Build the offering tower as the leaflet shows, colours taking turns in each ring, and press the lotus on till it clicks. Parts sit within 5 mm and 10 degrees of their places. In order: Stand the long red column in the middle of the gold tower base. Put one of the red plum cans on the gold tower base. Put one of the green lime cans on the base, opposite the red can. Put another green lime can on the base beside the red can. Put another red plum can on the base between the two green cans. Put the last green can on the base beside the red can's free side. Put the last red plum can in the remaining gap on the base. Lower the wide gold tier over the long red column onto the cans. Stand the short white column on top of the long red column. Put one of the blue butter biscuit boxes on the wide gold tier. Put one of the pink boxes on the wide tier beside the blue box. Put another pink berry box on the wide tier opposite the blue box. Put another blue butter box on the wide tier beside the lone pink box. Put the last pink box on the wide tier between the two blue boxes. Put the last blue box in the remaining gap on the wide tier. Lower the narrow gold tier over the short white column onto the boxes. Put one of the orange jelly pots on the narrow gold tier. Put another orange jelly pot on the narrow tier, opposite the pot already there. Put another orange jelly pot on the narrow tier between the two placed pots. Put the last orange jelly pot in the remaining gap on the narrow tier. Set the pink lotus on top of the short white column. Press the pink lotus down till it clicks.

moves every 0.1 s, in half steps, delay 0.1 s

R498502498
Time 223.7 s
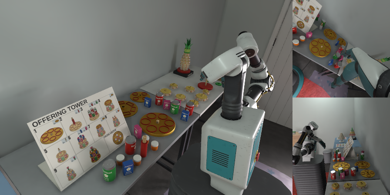C530 R591597469500600500422500562096t515488623i521606624m504606625r487607622l472604602e663601481

hold
Ri501500500r500489501l500498501
Ri502500500m501500500r500458494l502476507
R498500498m502500500r502437467l506446496
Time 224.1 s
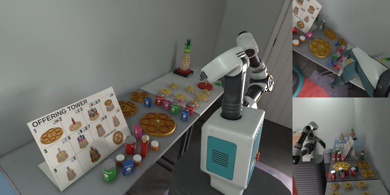C530 R591597469500600500422500562096t515488623i522605624m504606625r487588622l472596606e662601482

Rm502500500r503451448l507440468
Ri501500500l505464455
Rl501491466
Rl500501485
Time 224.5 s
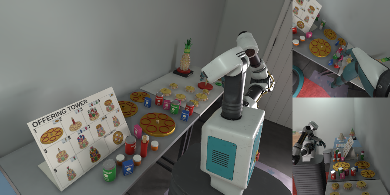C530 R591597469500600500422500562096t515488623i524605624m506606625r490539571l479538565e663601481

Rr500501495
R498498498l500500497e500498500
R500490496e502490500
R500480496e504480498
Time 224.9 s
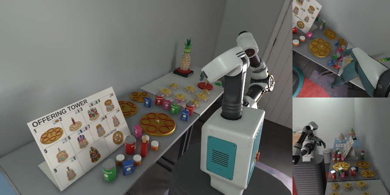C530 R591596469500600500422500562096t515488623i524605624m506606625r490540566l478539560e663600481

R500470496e504468496
R498460496502500500500e509456493
R498450496e518440484
R498442496e529426469
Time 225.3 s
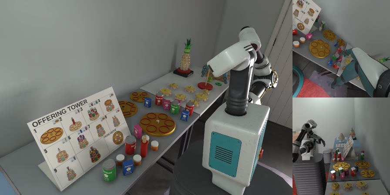C530 R591589469500600501422499562096t515488623i524605624m506606625r490540566l478539559e666592479

R498438498e536416459
R496442498e529422467
R496448498e516436483
R496450500e507446495
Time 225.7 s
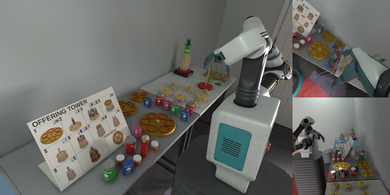C530 R592579469500600501422500562096t515488623i524605624m506606625r490540566l478539559e671580473

R496452500e506448499
R494448499e511438487
R494446497e513436485
R496448498e511438487
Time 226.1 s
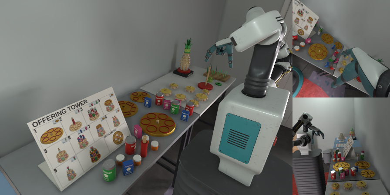C530 R592568469500600501422499562096t515488623i524605624m506606625r490540566l478539559e674564470

R496452500e504448496
R496454502e504448496
R494452499e507444493
R494452499e507444493
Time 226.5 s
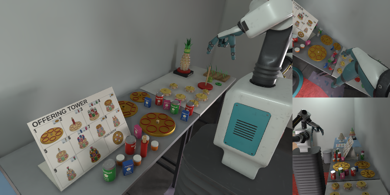C530 R592558469500600501422499562096t515488623i524605624m506606625r490540566l478539559e675554468

R494452499e505444494
R494454499e502448498
R494454499e502450500
R494452499e502450502
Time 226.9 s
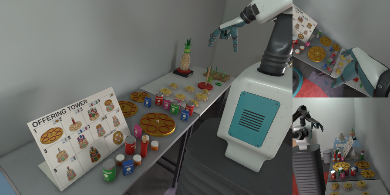C530 R591549469500600501422499562096t515488623i524605624m506606625r490540566l478539559e676543467

R494452499e502448500
R494452499e502448500
R494452499e500450502
R494454499498500500500e497456508
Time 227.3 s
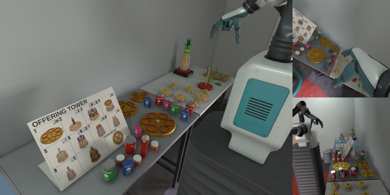C530 R591540469500600501422499562096t515488623i524605624m506606625r490540566l478539559e677532466

R494460499e492466517
R494470499e486482525
R496480500e488488519
R496490500e493494511
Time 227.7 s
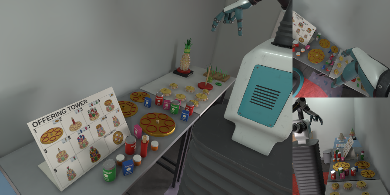C530 R591533469500600500422500562096t515488623i524605624m506606625r490540566l478539559e675527470

R496498500e500496500
Re500498496
R496500500
hold
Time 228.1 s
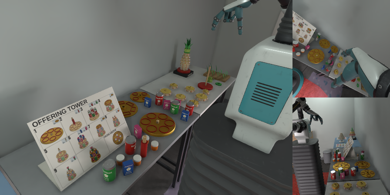C530 R591533469500600500422500562096t515488623i524605624m506606625r490540566l478539559e675527470

hold
B500499501
B499496508
B498489519
B498482531
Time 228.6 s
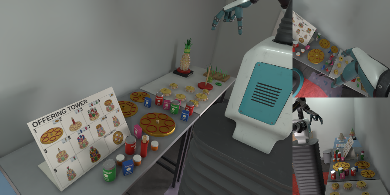C530 R590533469500600500421500561096t515488623i524605624m506606625r490540566l478539559e674527473

B498475542
R501502506500500500500 B497469552
B496464561
B496460568
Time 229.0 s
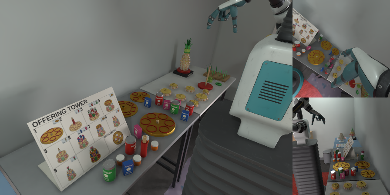C530 R586532477500600500414500551096t515488623i524605624m506606625r490540566l478539559e668527492

B496458572
B497456576
B497457575
B497458573
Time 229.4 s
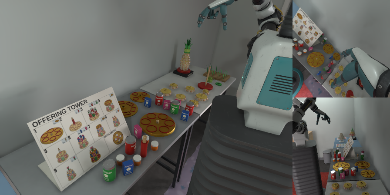C530 R575533488500600500405500532096t515488623i524605624m506606625r490540566l478539559e654526519

R509498491 B496460569
B496464562
B497468554
B497473546
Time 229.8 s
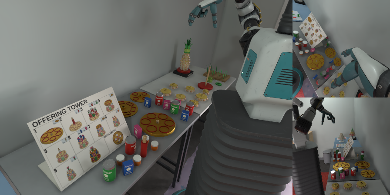C530 R567533495500600500401500513096t515488623i524605624m506606625r490540566l478539559e638525539

B497480534
B497488522
B499495510
B497498507
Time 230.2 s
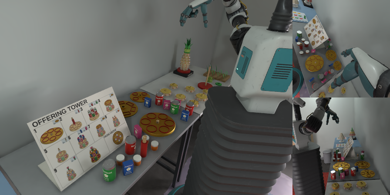C530 R560534498500600500400501505096t515488623i524605624m506606625r490540566l478539559e633523545

B492496515
R499494492 B484491529
B478487542
B472483552
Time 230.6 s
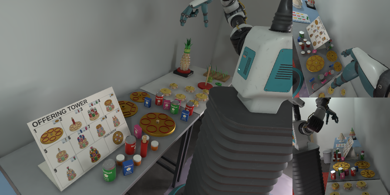C530 R560533495500600500400500500096t515488623i524605624m506606625r490540566l478539559e631524547

B467481561
R502502498 B463479568
R500502498 B461478573
B460477576
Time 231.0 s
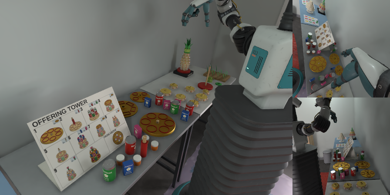C530 R562532494500600500401500484096t515488623i524605624m506606625r490540566l478539559e621525556

B460477577
B461476574
B463478569
B468481562
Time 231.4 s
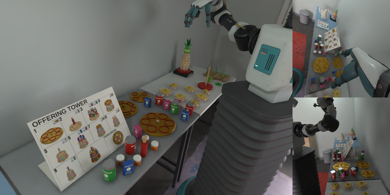C530 R565533490500600500408500461096t515488623i524605624m506606625r490540566l478539559e606524565

B472484554
B477487543
B483491533
B490495519
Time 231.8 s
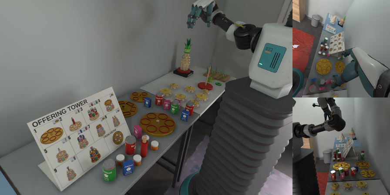C530 R566533489500600500415500448096t515488623i524605624m506606625r490540566l478539559e596525568

hold
hold
hold
hold
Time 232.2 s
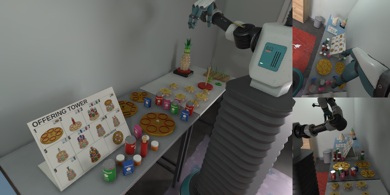C530 R567533488500600500416500446096t515488623i524605624m506606625r490540566l478539559e596524568

hold
hold
hold
hold
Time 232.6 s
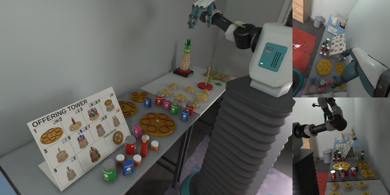C530 R566533488500600500416500446096t515488623i524605624m506606625r490540566l478539559e595525568

hold
R505500494
R507502493498498498500
R509506487499496494500
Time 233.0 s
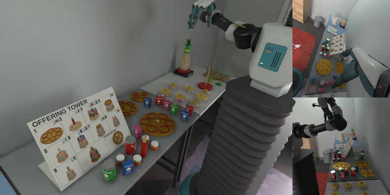C530 R566533488500600500416500446096t515488623i524605624m506606625r490540566l478539559e595525568

R514510481497494492500
R516514475495492487500
R523518468494490483500
R525522464492488477500
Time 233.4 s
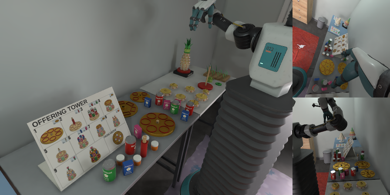C530 R569535485507600497418504442096t515488623i524605624m506606625r490540566l478539559e593526567

R534524461490486475500
R538526457489486471500
R543526454487484467500
R551524453486484458500
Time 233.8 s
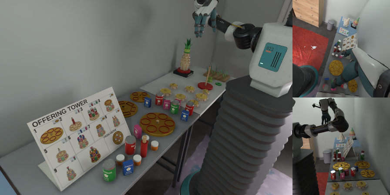C530 R575540478524597493425514435096t515488623i524605624m506606625r490540566l478539559e587530565

R557522451484484454500
R561518454485484450500
R565512454483486444500
R566504458484486438500
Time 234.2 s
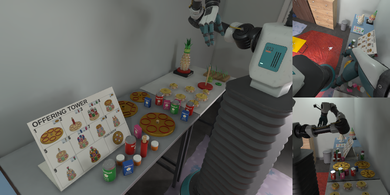C530 R586543469553584488439528426096t515488623i524605624m506606625r490540566l478539559e580537561

R566498462484488434500
R564488466485488430500
R561478468483490424500
R553468473486492418500
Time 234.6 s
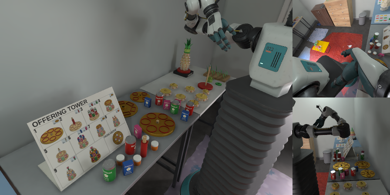C530 R599541463584552487461542418096t515488623i524605624m506606625r490540566l478539559e576547558

R540460478488494414500
R526454482491496409500
R509452485493498403500
R491452489495498401500e518606480
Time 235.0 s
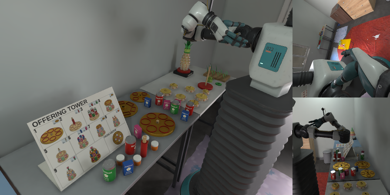C530 R606531460599497488491549413096t515488623i524605624m506606625r490540566l478539559e575564555

R471454491497498399500e533590491
R450462493502498396500e545586496
R430474493505498388500e557588495
R406490491509500380500e569588496
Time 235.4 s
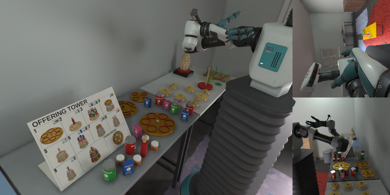C530 R601522460582443489520545413096t515488623i524605624m506606625r490540566l478539559e580576554

R379514483516500371500e581582498
R358544470525500364500
R357572460533498368500
R370586454535496381500
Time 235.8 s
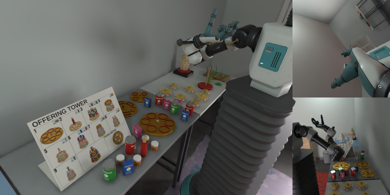C530 R576521458515403481550524416096t515488623i524605624m506606625r490540566l478539559e595592553

R384592449536496393500e535526493
R396596450535496401500e521524488
R408600457533496405500
R417600464529498408500
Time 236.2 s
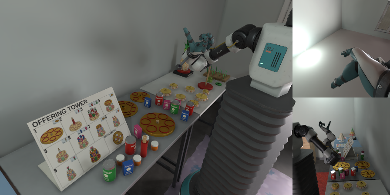C530 R548541448443429458561498421096t515488623i524605624m506606625r490540566l478539559e604600551

R426598473524502412500
R433600482520506414500
R441600490516510413500
R450598497514512415500
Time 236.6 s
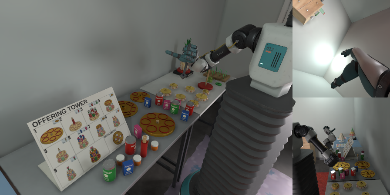C530 R534559445417472451555479419096t515488623i524605624m506606625r490540566l478539559e605602549

R457596504510516417500
R467596511508518418500
R474594516506522420500
R482590520503526424500
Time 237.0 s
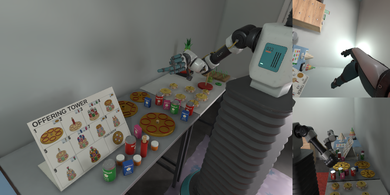C530 R524581447413528460526459413096t515488623i524605624m506606625r490540566l478539559e604605545

R490586523501528428500
R496578526501530430500
R502572526500532434500
R507566529500534438500
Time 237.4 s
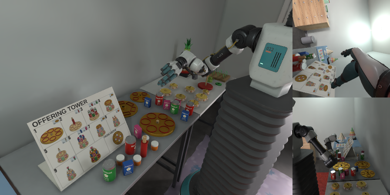C530 R522598452430567475490456411096t515488623i524605624m506606625r490540566l478539559e604608542

R511562527499534444500
R513554527501532448500
R515550528501532452500
R518544526502532456500
